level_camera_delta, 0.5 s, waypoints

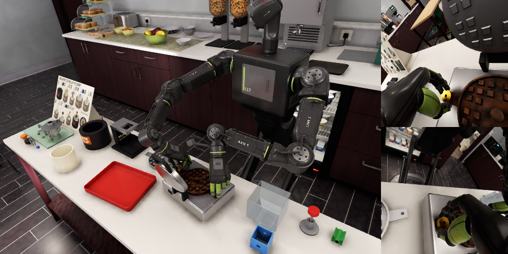R -105 743 825, 1 100 -1, 99 0 17, 19, tips 16 30 124, 23 63 125, 6 64 125, -10 43 56, -22 42 51. L 37 738 678, 0 100 0, 4 0 100, 20, tips 13 -30 124, 24 -64 125, 6 -65 125, -10 -42 56, -22 -41 51. Base. Camera 1626, -4 54 84, 100 8 0

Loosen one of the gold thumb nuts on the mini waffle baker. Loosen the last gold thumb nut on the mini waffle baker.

R498493499501565500510t500496500i500505500m500505500r500500500l501500501 L499494499500565499509t501505500i500496500m500496500r500501501l501501501 B500500500
